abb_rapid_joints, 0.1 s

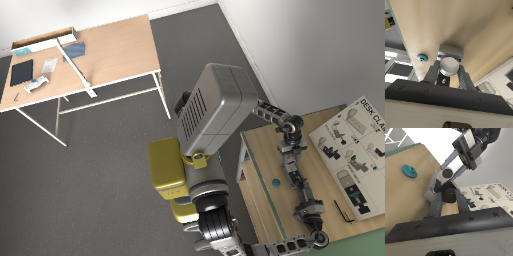R joints 10 20 -3 85 -77 78 -151, 449 -119 72, 19 98 -10, 40 2 92, 31. L joints 53 22 -59 95 -112 84 152, 446 -2 77, 2 -42 -91, 100 4 0, 44. Torso joints 458. Base. Camera 42 -331 1106, 0 52 -86, 97 -20 -11
T_ROB_R: MoveAbsJ [10.4,19.9,-3.2,85.1,-76.9,78.0,-151.0], vmax, fine, tool0;
T_ROB_R: g_MoveTo 30.8;
T_ROB_L: MoveAbsJ [53.5,21.7,-59.2,94.6,-111.7,83.5,152.0], vmax, fine, tool0;
T_ROB_L: g_MoveTo 43.6;
Set_torso [457.6];
Set_base [0.0,0.0,0.0];

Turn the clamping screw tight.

T_ROB_R: MoveAbsJ [12.8,23.0,-7.0,85.5,-77.7,78.0,-130.6], vmax, fine, tool0;
T_ROB_R: g_MoveTo 0.0;
T_ROB_L: MoveAbsJ [53.5,21.7,-59.2,94.5,-111.7,83.5,151.9], vmax, fine, tool0;
T_ROB_L: g_MoveTo 33.3;
Set_base [0.2,0.0,0.0];
